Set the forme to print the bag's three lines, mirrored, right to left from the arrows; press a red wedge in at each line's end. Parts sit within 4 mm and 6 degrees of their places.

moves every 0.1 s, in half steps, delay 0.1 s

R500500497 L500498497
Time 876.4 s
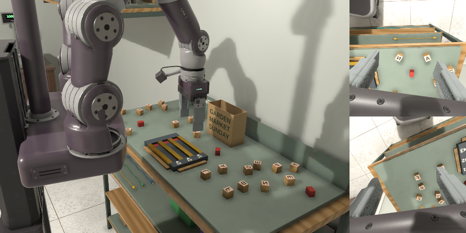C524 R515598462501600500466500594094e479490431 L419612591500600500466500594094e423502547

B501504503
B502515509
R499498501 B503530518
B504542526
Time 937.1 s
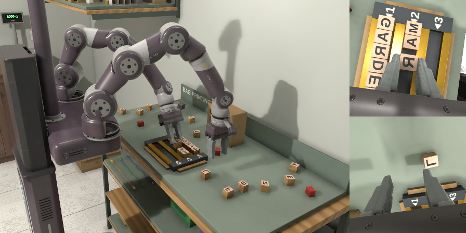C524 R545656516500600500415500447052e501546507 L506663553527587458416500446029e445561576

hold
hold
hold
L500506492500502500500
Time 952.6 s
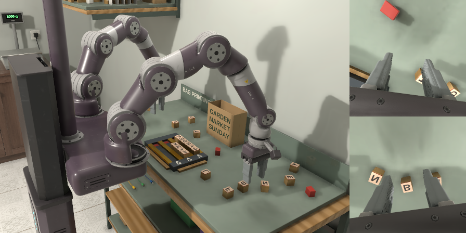C524 R571656478500600500415500448052e526545469 L481656621500600500560500580052e452549583

hold
hold
hold
hold
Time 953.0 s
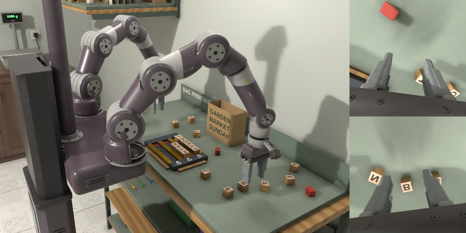C524 R571656477500600500415500448052e526546469 L481656621500600500560500580052e452548583

R513498510500504497500 L486500517500488500500
R531500519500510497500 L475500534500472500500
R553502532500518494500 L467502549500452500500
R570502543500528492500 L461504557500438500500
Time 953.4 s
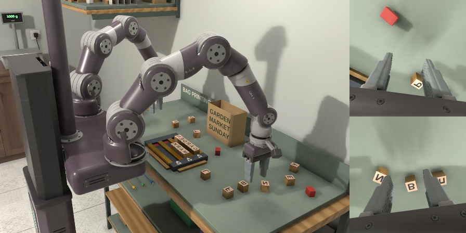C524 R574656480501600500413501451052e528547470 L479656625500600500552500585052e451549585

R586502552501540487500 L457504561500424500500
R597502558504548484500 L457502561500416500500
R600504558505548483500 L457502559501414501500
R597508555505544483500 L457504559501414501500
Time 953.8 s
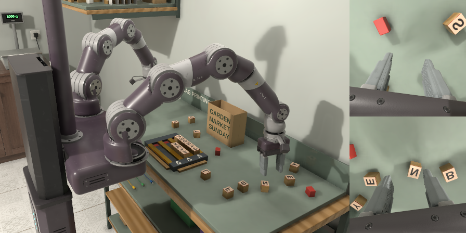C524 R592657490509600499403509477052e534557476 L470657638501600500500500600052e446553592

R578518543504534487500 L456504563500414500500
R553528529504520490500 L456506563500416500500
R531532514503510494500 L456512560501428501500
R514528503 L460520553501444501500
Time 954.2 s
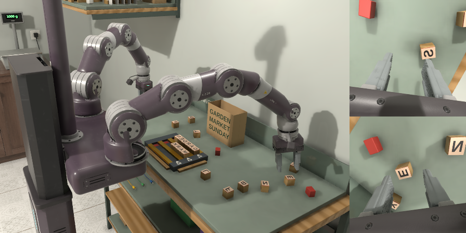C524 R609661500517599499401517502052e540573481 L461659651500600499440501580052e441559600

R504516499 L476528533500466500500
L493530510
L499520499
L500504497503502500500
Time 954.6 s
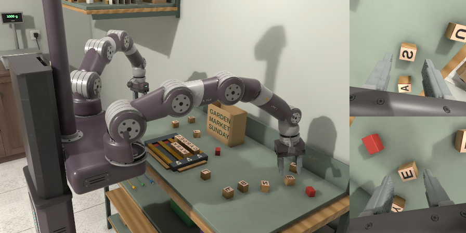C524 R611665501518598499402518503052e541578481 L456665659500600499420501561052e439567605

hold
hold
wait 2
R499498496
R500498494 L500496497
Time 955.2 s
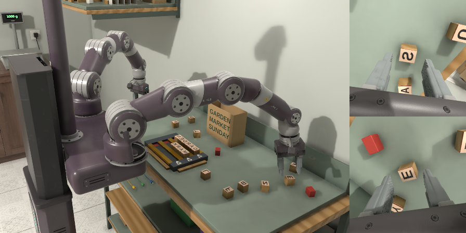C524 R611665501518598499402518503052e541577481 L456665659500600500421500561052e439567605

hold
L500498497
hold
hold
R500512497501498499500
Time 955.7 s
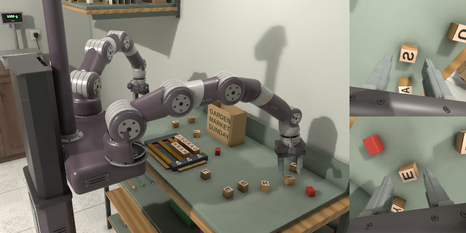C524 R611665500518598499402518503052e541577481 L456665659500600500421500561052e439567605

R501528496
R503536497
R504534499
R503524497
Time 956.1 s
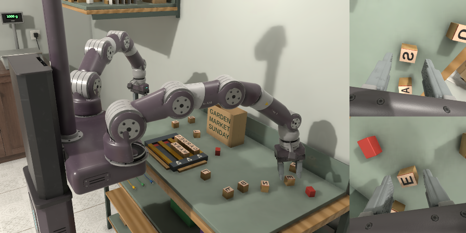C524 R612670500518598500402518502052e542581481 L456665659500600500421500561052e439567605

R500512497500500500460
R500502497499500499460
R499500499500500500465
hold
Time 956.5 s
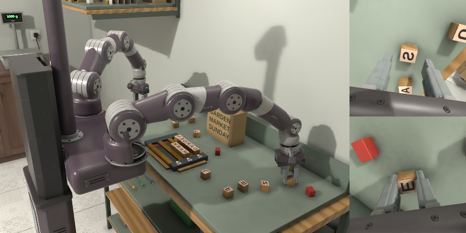C524 R612673500518598499402518502029e543585481 L456665659500600500421500561052e439567605

hold
hold
R499496499
R496482499
R491464497
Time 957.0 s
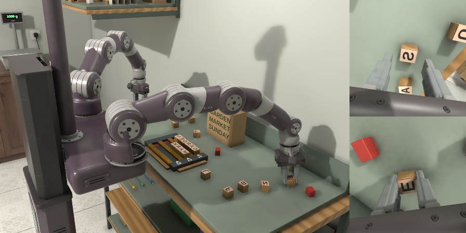C524 R612673500518598500402518502029e543585481 L456665659500600500421500561052e439567605

R487438499501508499500
R477422503503520500500
R447432523506534503500
R413452544509546506500
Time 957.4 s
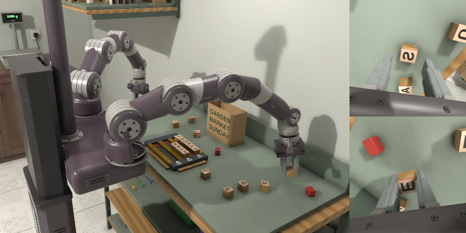C524 R610662500519598500402519509029e540573481 L456665659500600500421500561052e439567605

R393470558509556506500 L499498499
R386482563510566507500
R388490561510572507500
R388494561511576508500
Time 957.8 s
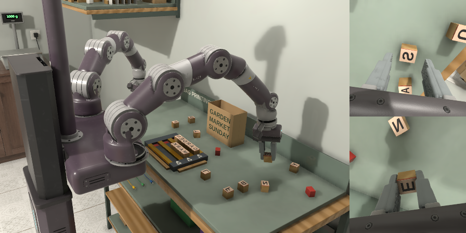C524 R589655512516599499413515548029e529557487 L456665659500600500421500561052e439567605

R386496563511578508500
R386498563510582507500
R389498563509584506500
R391500561510584507500
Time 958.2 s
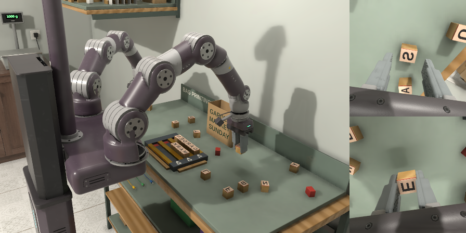C524 R565654526512599499454506588029e518550495 L456665659500600500421500561052e439567605

R391500561510582507500
R386502563507582507500
R388502564504582507500
R389502563504578507500
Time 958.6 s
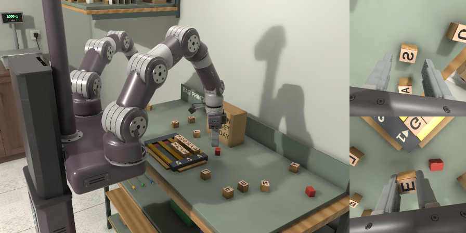C524 R542654540508600500513499599029e506547503 L456665659500600500421500561052e439567605

R389502563506574506500
R386502563504570504500
R389504563503562506500
R393508561503554506500
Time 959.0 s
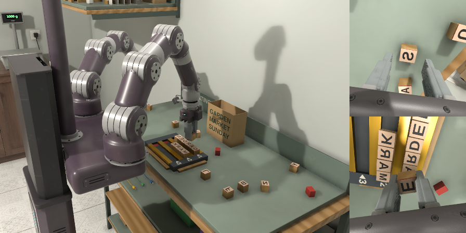C524 R518655553504600499563498578029e495547511 L456665659500600500421500561052e439567605

R414520548501538504500
R438530532503526503500
R466536517503514503500
R487536504
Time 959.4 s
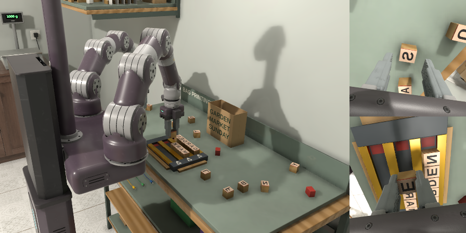C524 R500659564501600499583499555029e486552518 L456665659500600500421500561052e439567605

R499522499
hold
hold
hold
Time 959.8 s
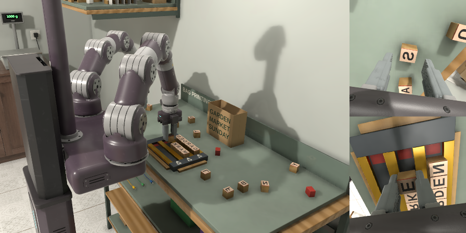C524 R498665565500600500584500554029e486555520 L456665659500600500421500561052e439567605

R503502494503502500500
R507506490504502501500
R507508487506500503500
R507510487506500503500
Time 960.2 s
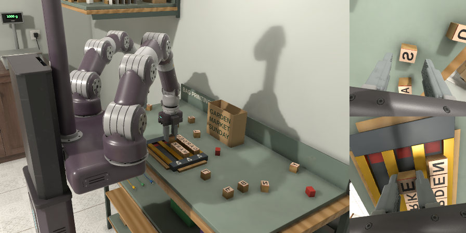C524 R499666564499600502585499553029e486555519 L456665659500600500421500561052e439567605

R504510490
R501510493
R500512494
R503514494
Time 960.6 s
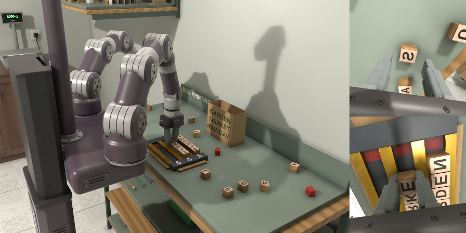C524 R500668562498600504585499553029e488556519 L456665659500600500421500561052e439567605

R503510491
R503506491
hold
R500500497500500500510
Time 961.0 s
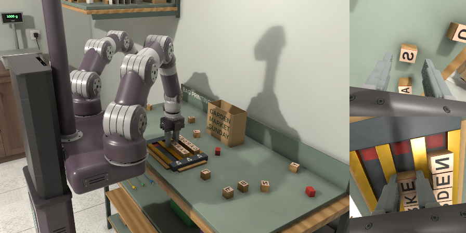C524 R501671561498600504585499553029e489557520 L456665659500600500421500561052e439567605

R499498499500500500507
hold
hold
R500496497
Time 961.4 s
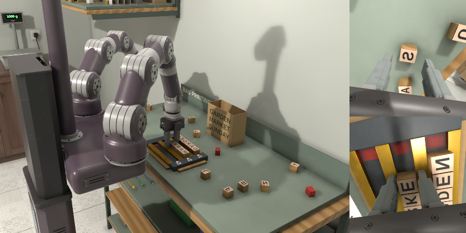C524 R501671562498600504585499553036e489557520 L456665659500600500421500561052e439567605

R500482497
R501464499501502499500
R511448511503506500500
R529442528504512501500
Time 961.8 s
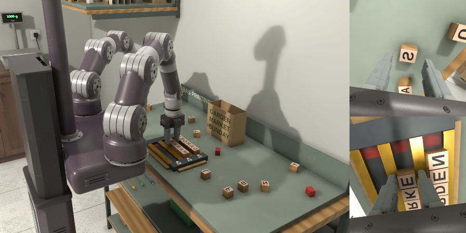C524 R501666562499600505586499552036e488555518 L456665659500600500421500561052e439567605

R559458554506524503500
R585478579510532504516
R595494592511536505500
R592500589513534504500
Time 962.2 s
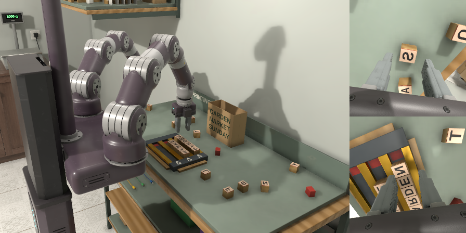C524 R515658576497599510594499535051e494556519 L456665659500600500421500561052e439567605

R579510577511528503500
R560518558509520503500
R533528535506512500500
R510532515
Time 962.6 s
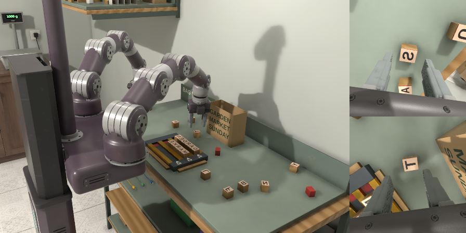C524 R531661591497599516599501517052e503573525 L456665659500600500421500561052e439567605

R499522504501500499500
hold
hold
hold
R500512497500500500492
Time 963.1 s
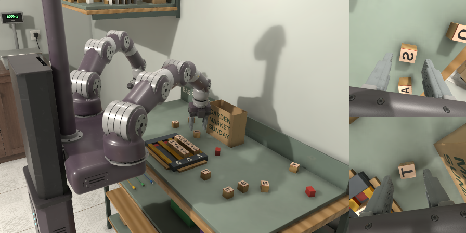C524 R531665592497599517599500516052e504579526 L456665659500600500421500561052e439567605

R499524499501500501500
R499532501
R499532504
R499522501501500499500
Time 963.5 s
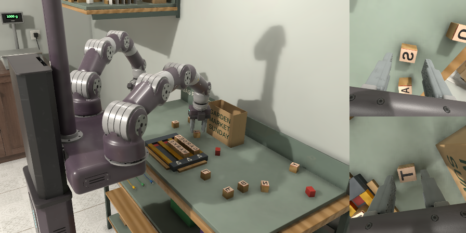C524 R531669593497598517599500516044e504583527 L456665659500600500421500561052e439567605

R499510499501500499460
R499502499501500499460
R497500497500500500490
R497502497500500500490
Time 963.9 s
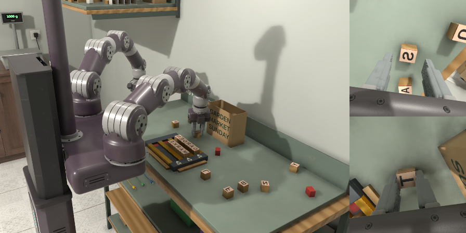C524 R531672593497598518599500516029e504586527 L456665659500600500421500561052e439567605

R499498496500500500490
R500484494
R500464492
R498436484
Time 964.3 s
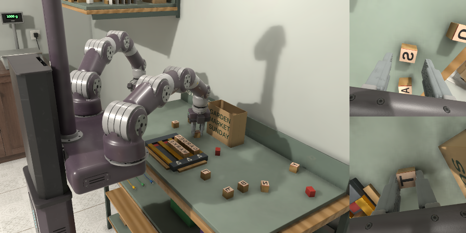C524 R531672593497598518599500516029e504585527 L456665659500600500421500561052e439567605

R491418478500498500500
R463428467499488499500
R436450457496474496500
R439474460496450490500
